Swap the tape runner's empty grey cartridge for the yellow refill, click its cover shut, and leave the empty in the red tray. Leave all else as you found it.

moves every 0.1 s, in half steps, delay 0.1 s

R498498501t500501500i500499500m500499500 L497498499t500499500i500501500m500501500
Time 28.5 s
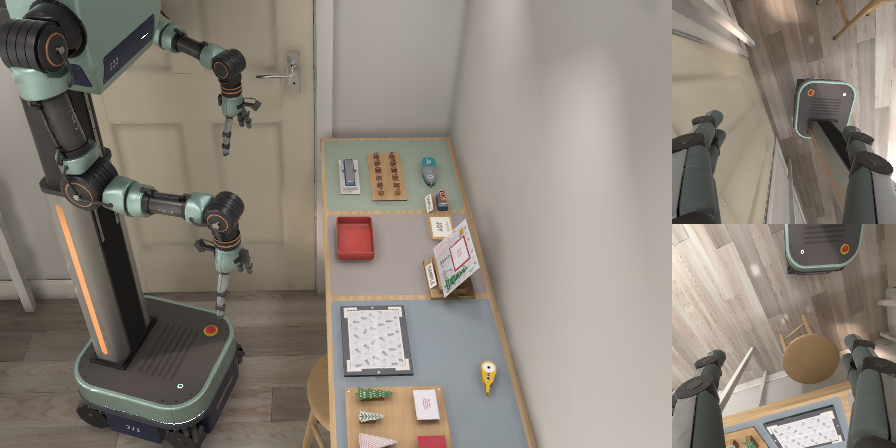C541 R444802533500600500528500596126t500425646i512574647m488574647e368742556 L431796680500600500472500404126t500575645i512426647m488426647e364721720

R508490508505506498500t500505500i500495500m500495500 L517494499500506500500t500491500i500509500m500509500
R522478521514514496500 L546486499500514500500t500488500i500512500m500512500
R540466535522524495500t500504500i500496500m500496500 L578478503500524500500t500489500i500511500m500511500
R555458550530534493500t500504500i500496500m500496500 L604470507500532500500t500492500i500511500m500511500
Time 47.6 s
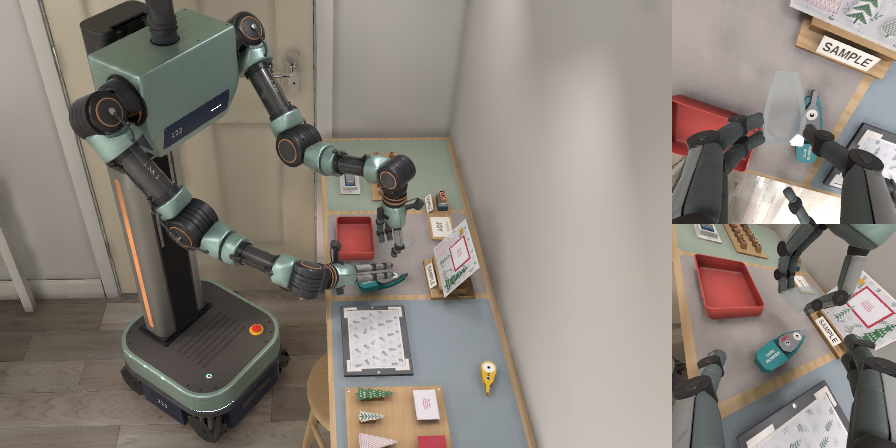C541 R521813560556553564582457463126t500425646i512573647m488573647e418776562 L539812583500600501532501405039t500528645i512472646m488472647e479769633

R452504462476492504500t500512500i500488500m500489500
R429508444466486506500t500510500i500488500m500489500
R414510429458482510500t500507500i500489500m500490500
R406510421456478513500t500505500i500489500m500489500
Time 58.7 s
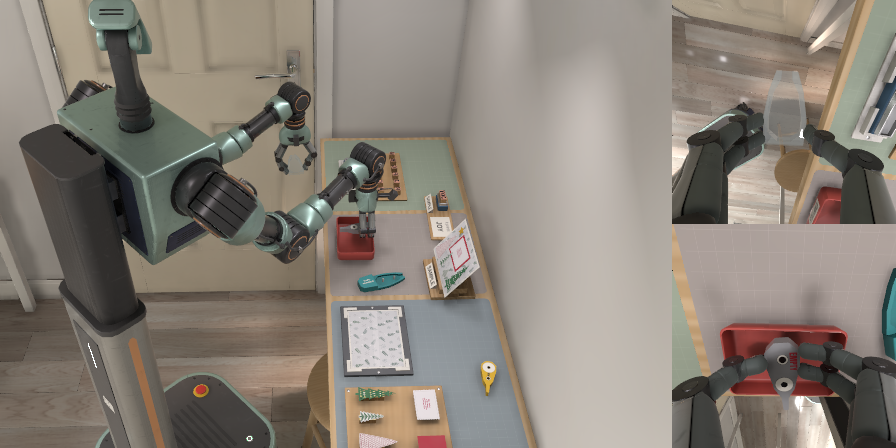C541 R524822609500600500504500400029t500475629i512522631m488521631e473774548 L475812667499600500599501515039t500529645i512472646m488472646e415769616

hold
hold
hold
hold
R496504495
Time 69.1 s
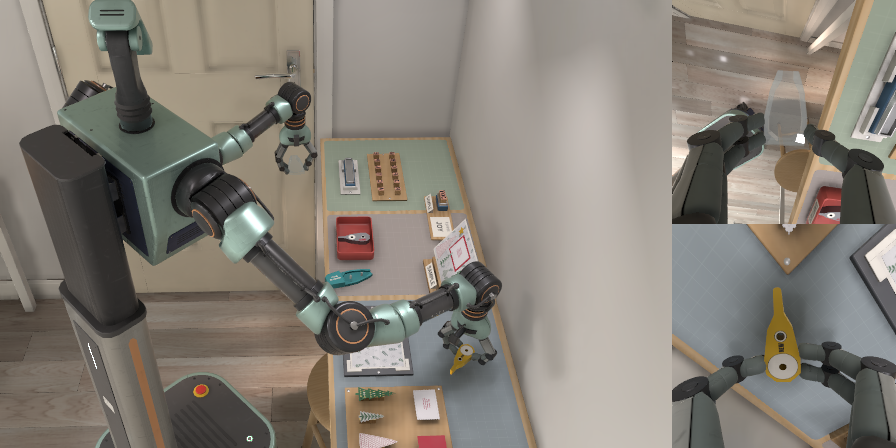C541 R577823504501600500425501566029t500475629i512521630m488522630e506759468 L475812667499600500599501515039t500529645i512473646m488473645e415769616

R443498530503578501500
R445498533503580501500
R446496537501584502500
R449496538501584502500
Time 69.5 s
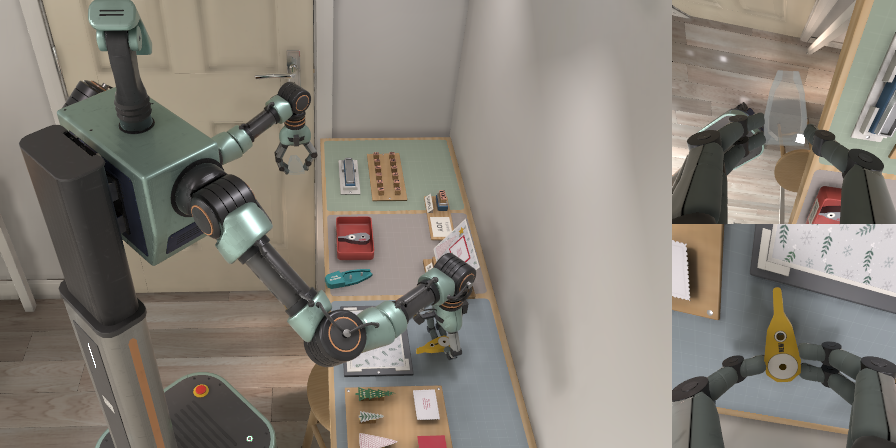C541 R565823511501600500476500597029t500475629i512521630m488522630e502759462 L475812667499600500599501515039t500529645i512473646m488473645e415769616

R450498540500584500500
R450498544500588500500
R451498548502592499500
R455498551502592499500
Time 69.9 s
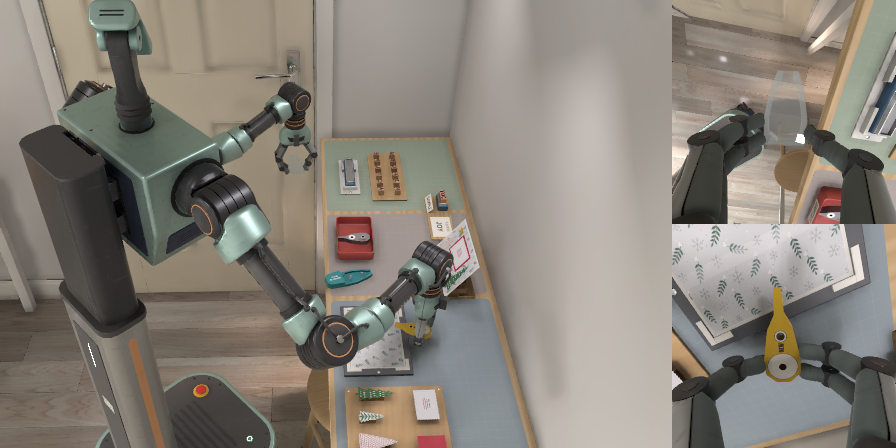C541 R554823521501600500540500592029t500475629i512521630m488522630e498764463 L475812667499600500599501515039t500529645i512473646m488473645e415769616

R456498554501594502500
R460498557501594502500
R463496560500594500500
R466496561500594500500
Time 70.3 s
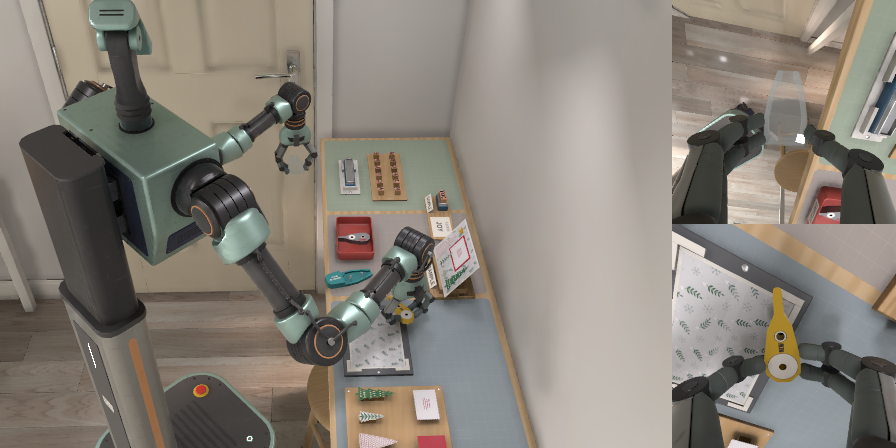C541 R545823533500600500590500544029t500475629i512520630m488522630e493774472 L475812667499600500599501515039t500529645i512473646m488473645e415769616

R469498564502594499500
R472498565502594499500
R474498569500594500500
R479498571500594500500
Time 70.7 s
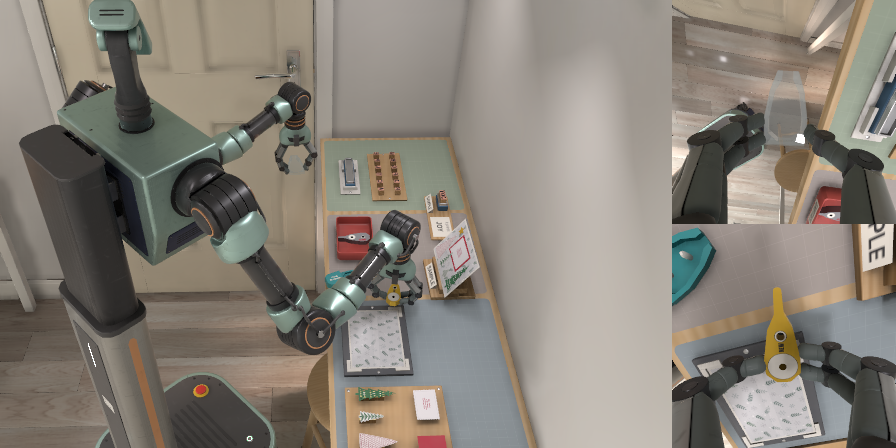C541 R539823547500600500597500474029t500475629i512521630m488522630e487783488 L475812667499600500599501515039t500529645i512473646m488473645e415769616

R482498574500594500500
R484498573500590500500
R488498567501582497500
R491508554501566497500
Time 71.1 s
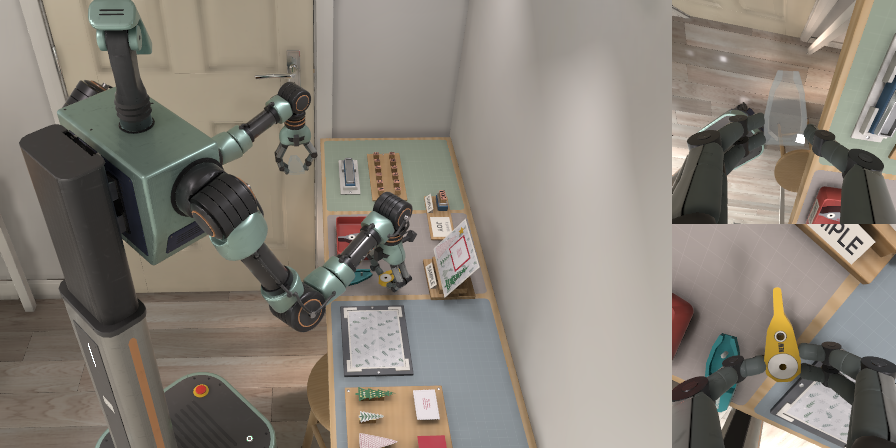C541 R536823563500600500558500419029t500475629i512520630m488522630e482786507 L475812667499600500599501515039t500529645i512473646m488473645e415769616

R495518537502546499500
R497514519500524500500
hold
hold
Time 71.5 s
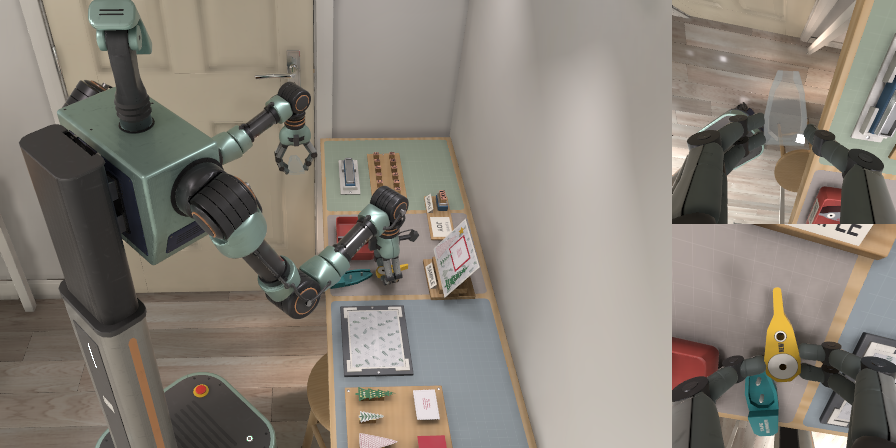C541 R536826571501600500532499405029t500475629i512520630m488522630e480786516 L475812667499600500599501515039t500529645i512473646m488473645e415769616

hold
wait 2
R499500498 Lm500528489
R501500497
hold
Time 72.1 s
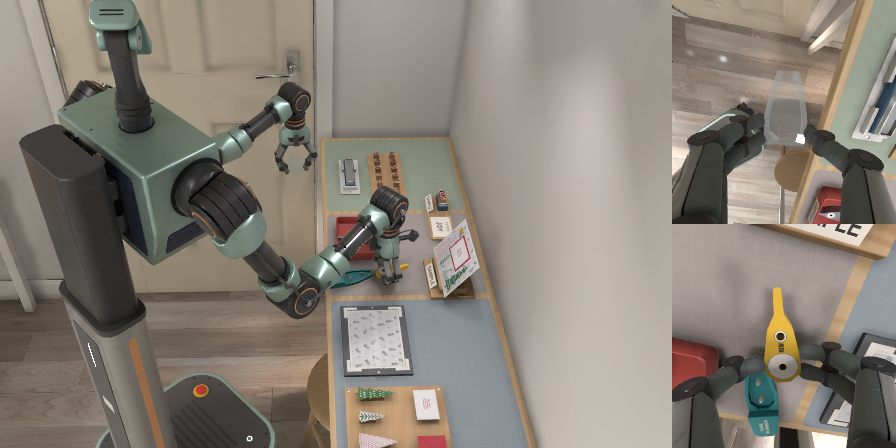C541 R536826570501600500532499405029t500475629i512520630m488522630e480786516 L475812667499600500599501515039t500529645i512473646m488473645e415769616

hold
hold
R477488502
R451480504
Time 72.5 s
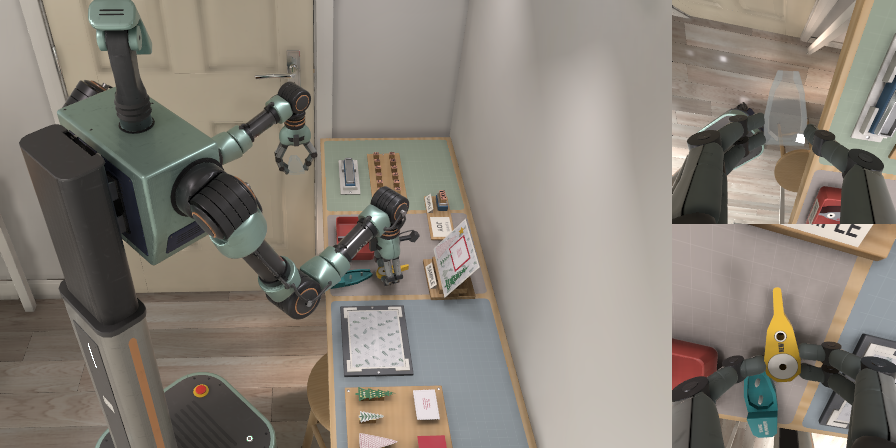C541 R534826570501600500532499405029t500475629i512520630m488522630e478787516 L475812667499600500599501515039t500529645i512473646m488473645e415769616

R425484509502498499500
R413494512502496499500
R423506508
R444512503499498503500
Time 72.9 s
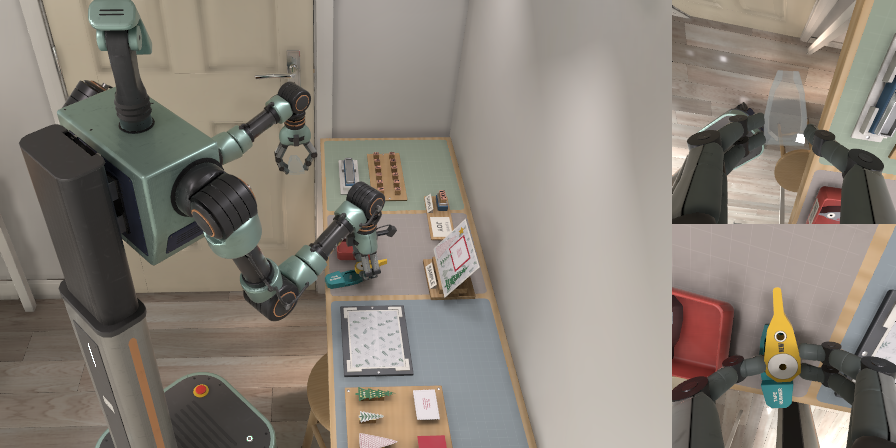C541 R518825573502600501534500406029t500475629i512520630m488522630e463790519 L475812667499600500599501515039t500529645i512473646m488473645e415769616

R471510500
hold
hold
hold
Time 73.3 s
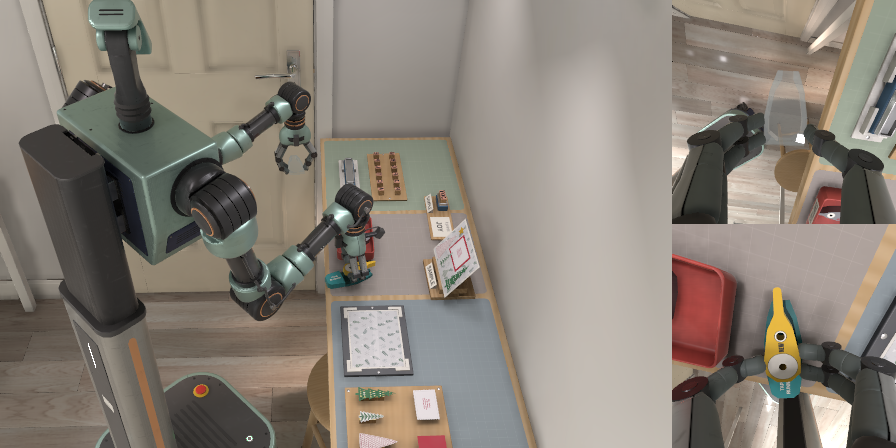C541 R515826573500600500535500406029t500475629i512520630m488522630e460791519 L475812667499600500599501515039t500529645i512473646m488473645e415769616

R500502500500504500500
R500508500
R500512500498502501500
R499514498
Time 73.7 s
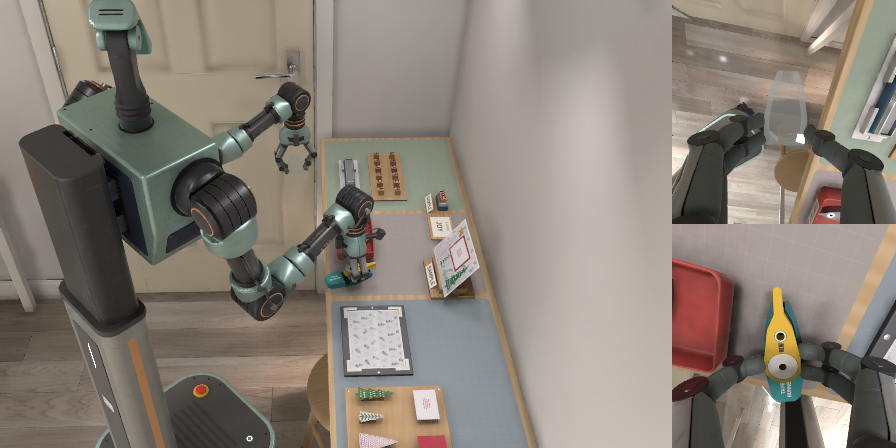C541 R515828573500600500533500406029t500475629i512520630m488522630e460791519 L475812667499600500599501515039t500529645i512473646m488473645e415769616

R500514500
R499516498
R500512500
R500508500
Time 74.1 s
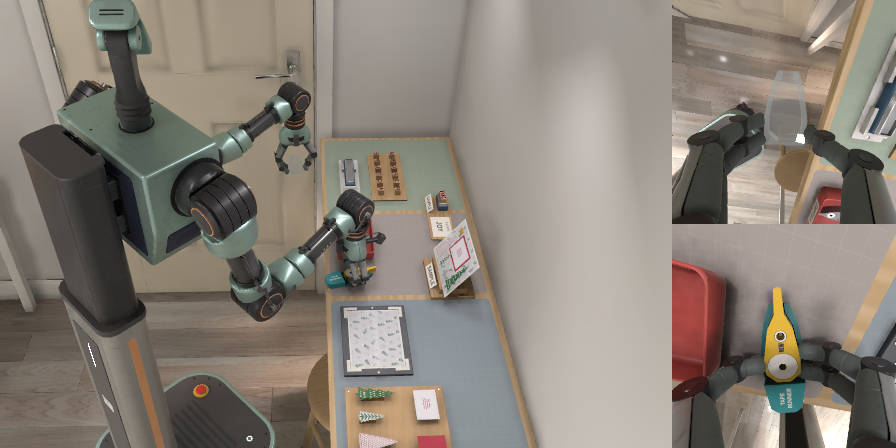C541 R515831573500600499533500405029t500475629i512520630m488522630e460791519 L475812667499600500599501515039t500529645i512473646m488473645e415769616

Lm500527490
Ri500496499
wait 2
Rt500503499i500498500m500497499
Rt500500501i500499500m500499500
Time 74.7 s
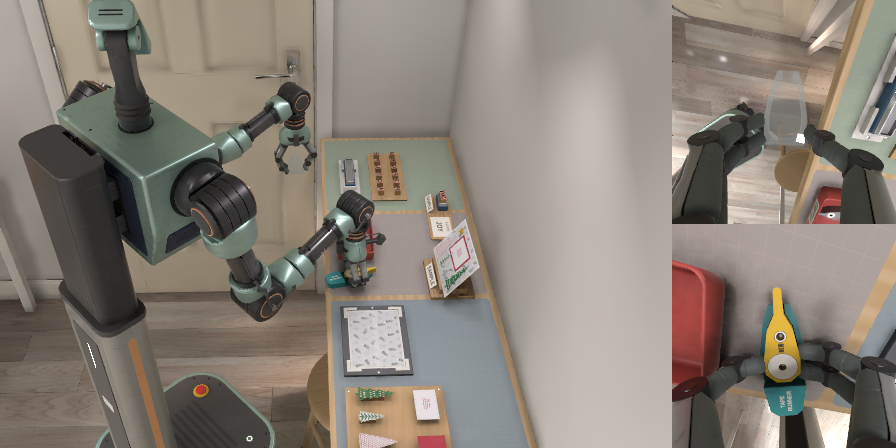C541 R515832573500600499533499405029t500475629i512520630m488522630e460791519 L475812667499600500599501515039t500529645i512473646m488473645e415769616

Rt500498500i500501500m500502500
Rt500497500i500503500m500503500
Rt500496500i500504500m500504500
Rt500495501i500508500m500506500
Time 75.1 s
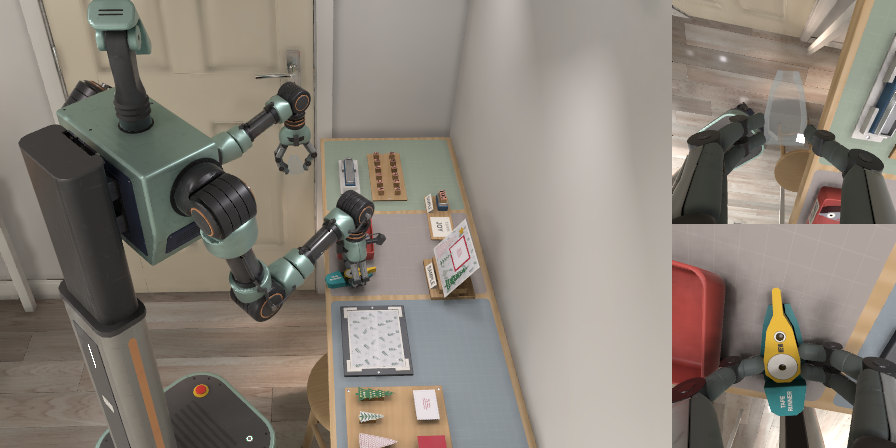C541 R515832573500600500533500405033t500472628i512522630m488524630e460791519 L475812667499600500599501515039t500529645i512473646m488473645e415769616

Rt500495501i500509501m500507501
Ri500508501m500506501
Rt500498501i500506501m500505501
Rt500501500i500500501m500501500
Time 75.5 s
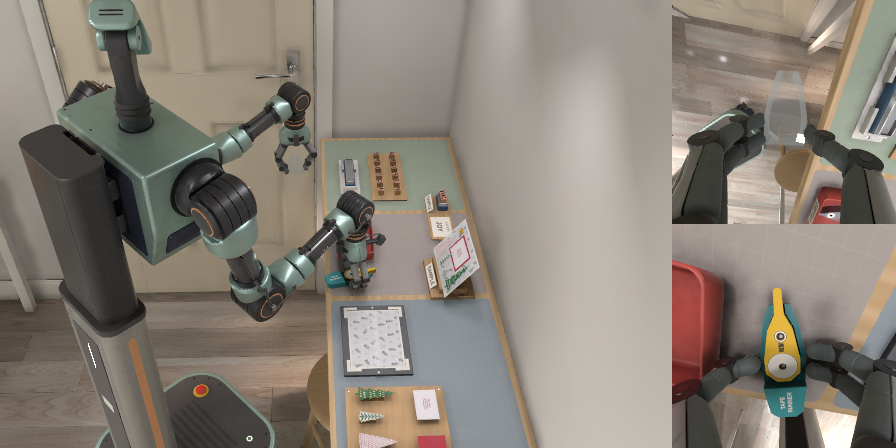C541 R515832573500600499533500405046t500468629i512531630m488530630e460791519 L475812667499600500599501515039t500529645i512473646m488473645e415769616

Rt500502500i500498500m500499500
hold
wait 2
R497482499501500497500 L499500498500504500500
R496454502505500496500 L500502496500510500500
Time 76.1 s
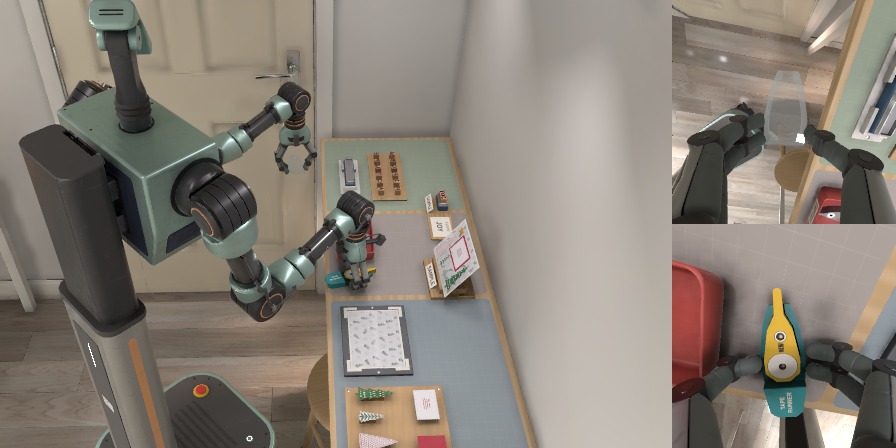C541 R515832573500600499533500405043t500470629i512529630m488530630e460791519 L475812667499600500599501515039t500529645i512473646m488473645e415769616

R493438505508502492500 L500502496500512500500
R491436509510502489500 L500502496500514500500
R490452507509500490500 L500502496500510500500
R495476502
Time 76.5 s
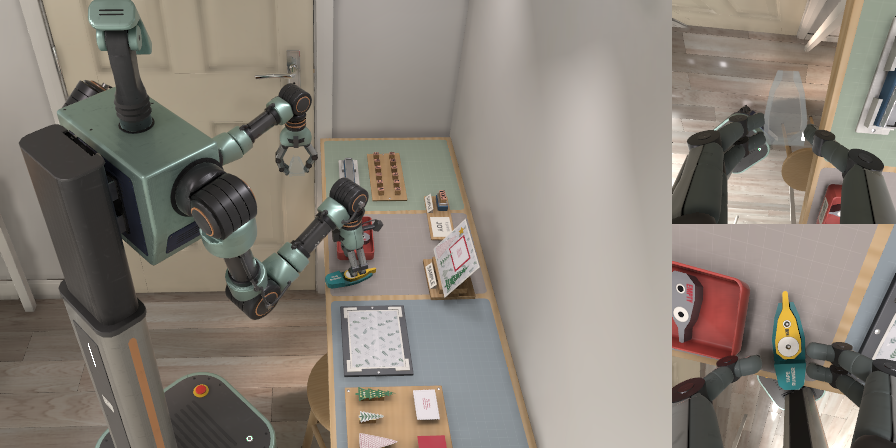C541 R514818575507600506532504405043t500470629i512529630m488530630e456791521 L475813666499600500600501505039t500529645i512473646m488473645e415769616

L497498499
hold
hold
hold
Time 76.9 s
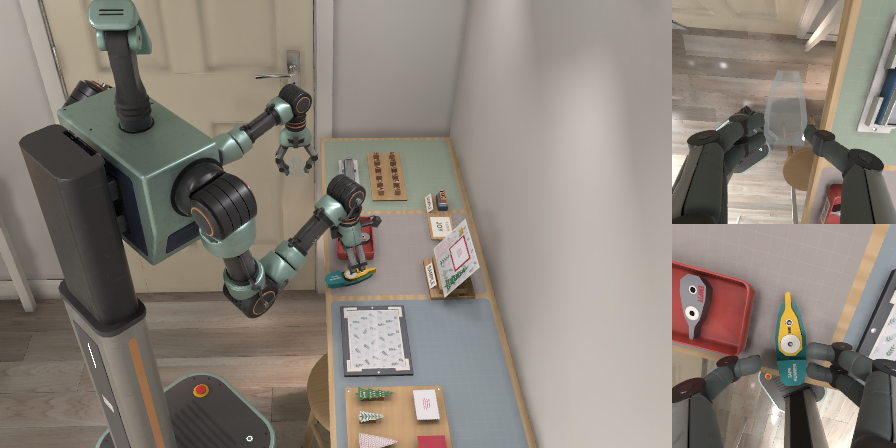C541 R514818575508600506532504405043t500470629i512529630m488530630e456791521 L475814666499600500600501505039t500529645i512473646m488473645e415769616

hold
B496498492
B490494479
B483490464
L500492491502502499500 B477486451
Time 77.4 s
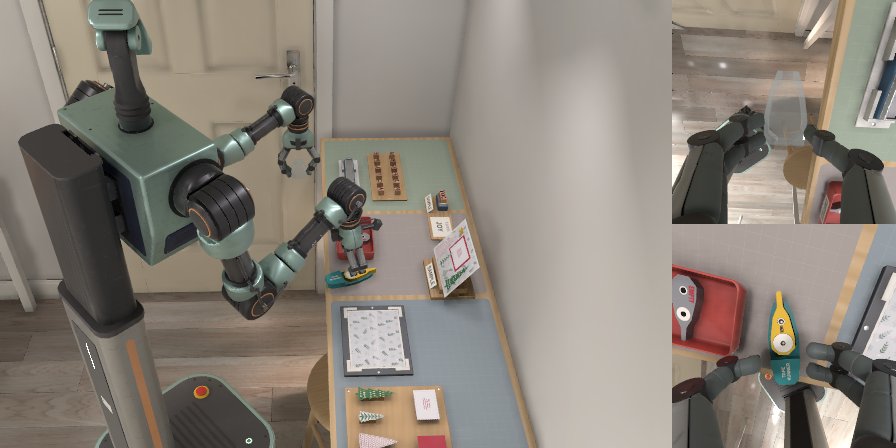C541 R515818570508600506530503404043t500470629i512529630m488530630e455791517 L478814663499600499600501502039t500529645i512473646m488473645e417769613

L500494491 B471483440
B468482433
B467482431
B466482430
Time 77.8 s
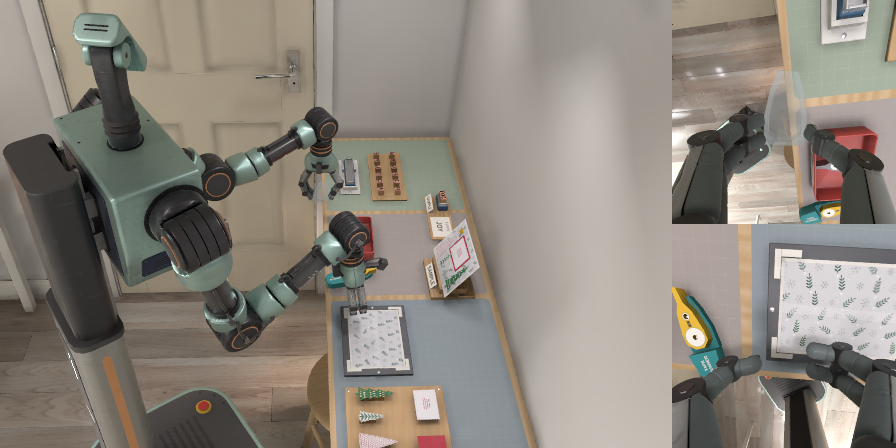C541 R515818535509600505513504401043t500470629i512529630m488530630e447791494 L496813632499600500599501484039t500529645i512473646m488473645e427769595

B469483435
B471485439
B477487449
Lt500464484m500527491 B483490462
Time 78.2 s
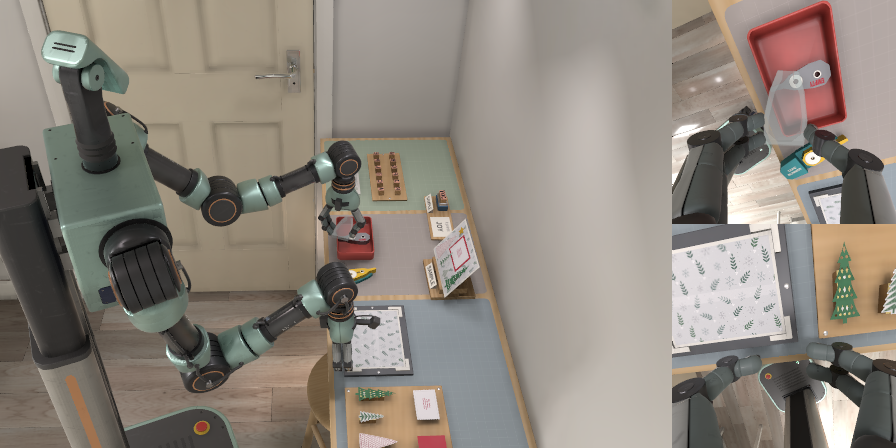C541 R507818491509600503490504401043t500470629i512529630m488530630e431791465 L510813590499600501593501463039t500529645i512473646m488473645e435769568

B489493475
B495498490
hold
hold
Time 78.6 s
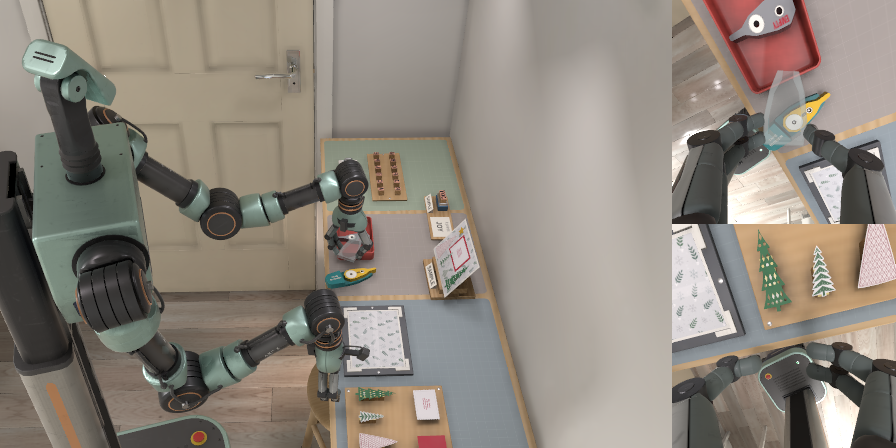C541 R503818480510600502484504401043t500470629i512529630m488530630e427791460 L512813579500600501590501457039t500529645i512473646m488473646e436769563

hold
hold
hold
L498502495500516500500
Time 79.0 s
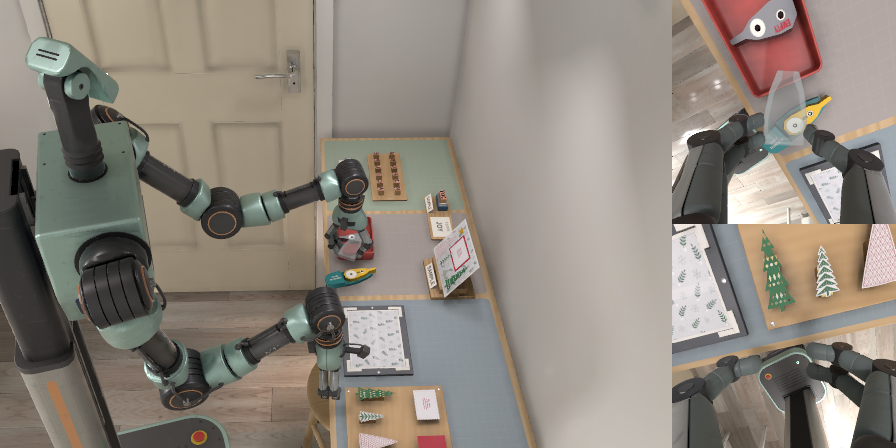C541 R503818480510600502484504401043t500470629i512529630m488530630e427791461 L512813579500600500590501457039t500529645i512473646m488473646e436769563

L500510491500534500500
L500516485500550500500
L500518480499562498500
L499520478499566498500
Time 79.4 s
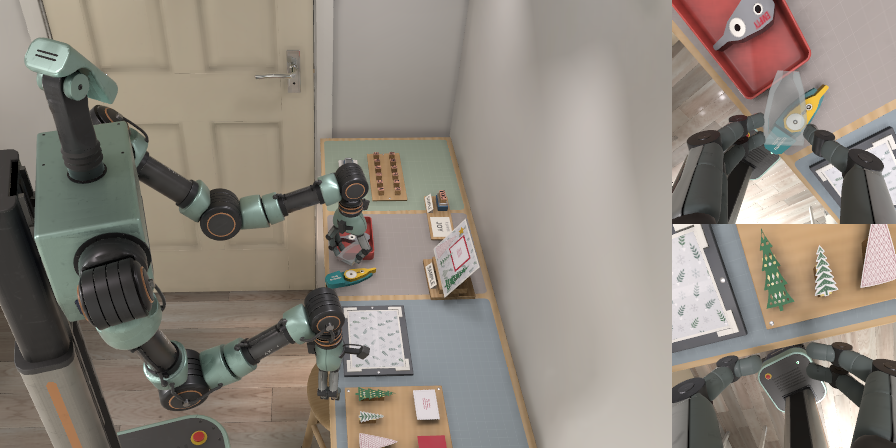C541 R503818480510600502484503401043t500470629i512529630m488530630e427791461 L512816578499600501578501437039t500529645i512473646m488473646e435769562

L500520480500564500500
L500516485500552500500
L500510489500538500500
L498504495500520500500
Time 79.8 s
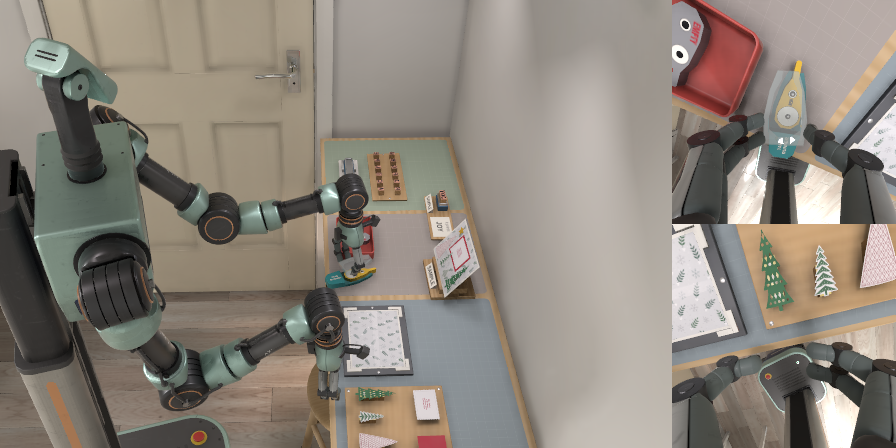C541 R503818480510600502484504401043t500470629i512529630m488530630e427791461 L513820573500600500542500409039t500529645i512473646m488473646e435770559

hold
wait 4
L498498501
hold
hold
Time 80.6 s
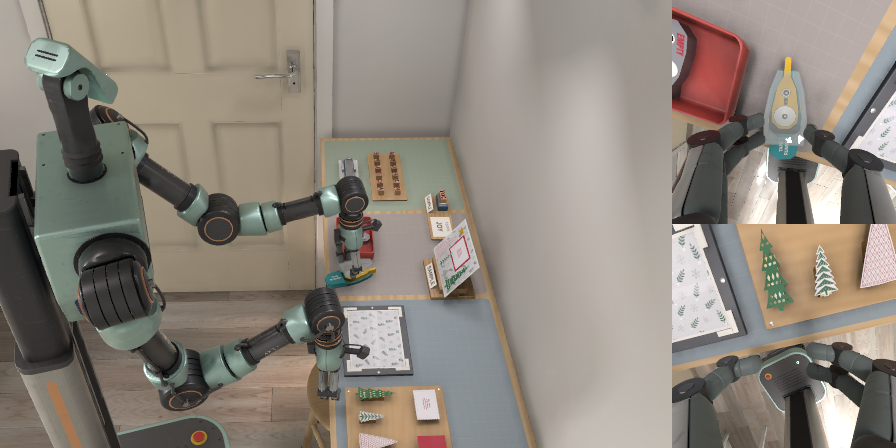C541 R503818480510600502484504401043t500470629i512529630m488530630e427791461 L513821573500600500534500406039t500529645i512473646m488473646e435770559

hold
L500502500499498498500
L502506499
L500512500500498500500
L500512500
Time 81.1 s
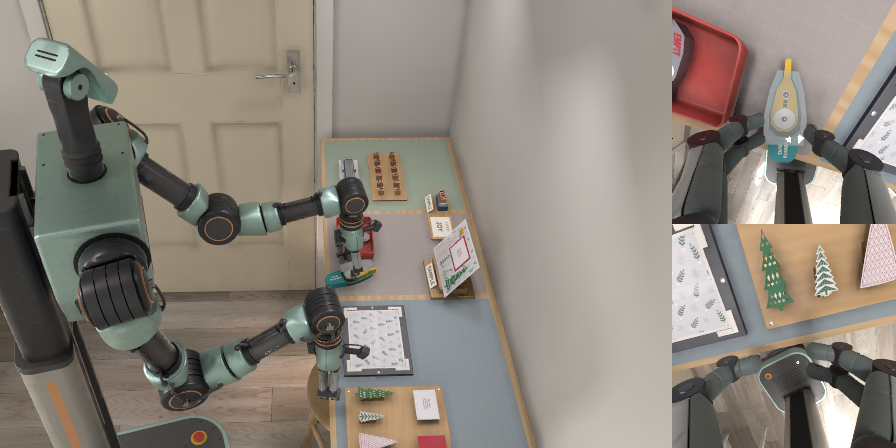C541 R503818480510600502484504401043t500470629i512529630m488530630e427791461 L513822573501600500535500406039t500529645i512473646m488473646e435770559

L497514499
L497514499
L497514499
L498510501
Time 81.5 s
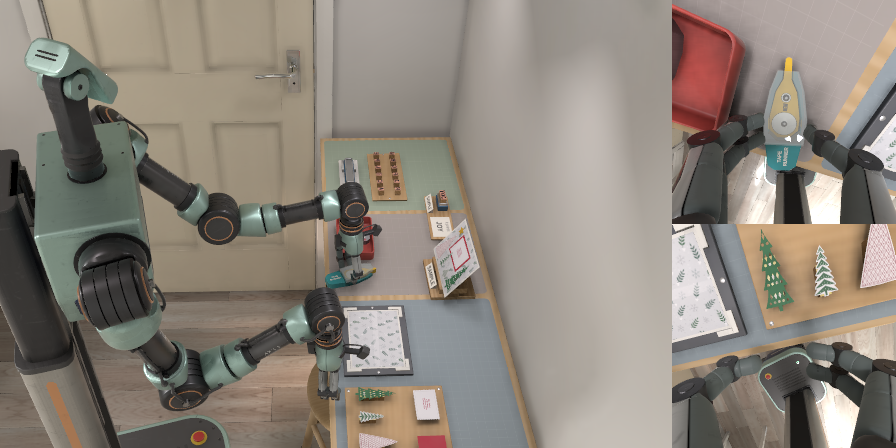C541 R503818480510600502484504401043t500470629i512529630m488530630e427791461 L514826573500600500535500406039t500529645i512473646m488473646e435770559

L498506501
hold
hold
Lt500481494i500514496m500514496
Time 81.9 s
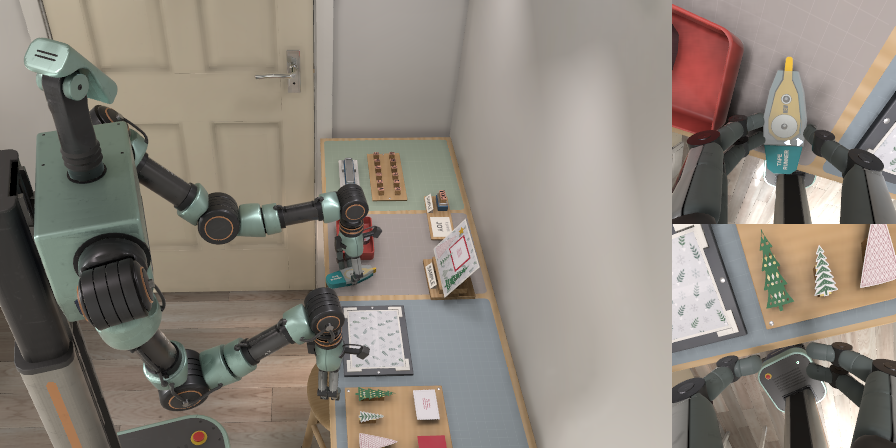C541 R503818480510600502484504401043t500470629i512529630m488530630e427791461 L514827573500600500535500406039t500529645i512473646m488473646e435770560

Lt500499500i500501500m500501500
Lt500501500i500499500m500499500
Lt500503500i500498500m500498500
Lt500503500i500497500m500497500
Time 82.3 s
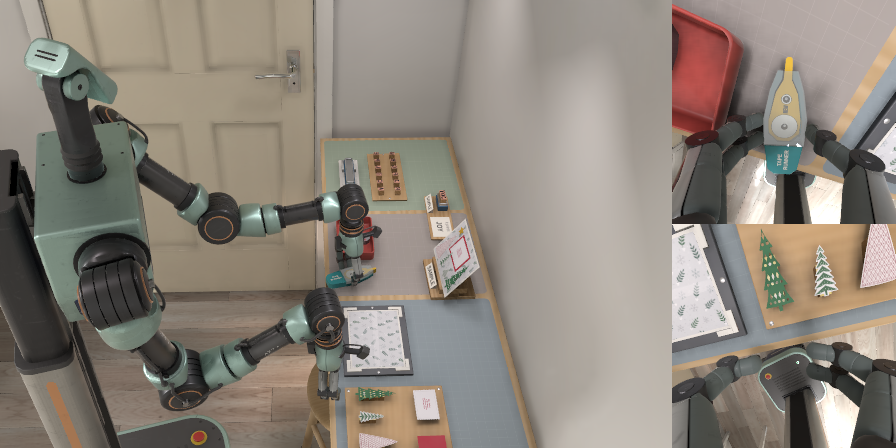C541 R503818480510600502484504401043t500470629i512529630m488530630e427791461 L514827573500600500535500406043t500531645i512471646m488471646e435770560

Li500497500m500497500
Li500497500
Lt500501500m500498500
L497492499t500501500
L497484499t500501500i500499500
